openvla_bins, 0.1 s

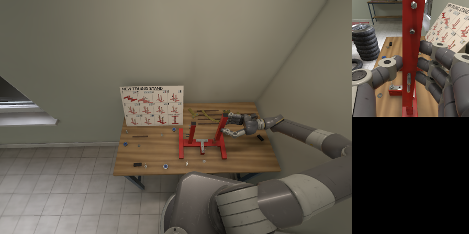R 271 55 853, -99 7 14, 3 -80 60, 19, tips 0 -23 175, 30 19 178, 0 19 178, -30 19 178. Base. Camera 981, 0 -55 -83

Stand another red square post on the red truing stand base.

128 128 128 131 127 127 7 128 128 128 128 128 128 128 128 128 128 128 128 128 128 128
